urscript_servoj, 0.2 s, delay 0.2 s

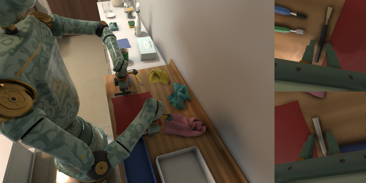R joints 50 30 -53 87 91 -118 78, 498 -208 20, -1 0 -100, 5 -100 0, 29. L joints 76 26 -98 103 96 -94 110, 402 84 21, -1 1 -100, 2 -100 -1, 26. Torso joints 357. Base. Camera 371 -551 767, 12 63 -77, 98 -20 -1
servoj([0.8794, 0.5309, -0.9205, 1.5100, 1.5950, -2.0664, 1.3652]) # right
rq_move(188) # right
servoj([1.3188, 0.4548, -1.7141, 1.7978, 1.6817, -1.6451, 1.9193]) # left
rq_move(195) # left
set_torso([0.357])
set_base([0.000, 0.000, 0.0000])

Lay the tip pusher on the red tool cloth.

servoj([0.8789, 0.5314, -0.9206, 1.5121, 1.5934, -2.0656, 1.3654]) # right
servoj([1.3147, 0.4531, -1.7141, 1.7935, 1.6751, -1.6411, 1.9161]) # left
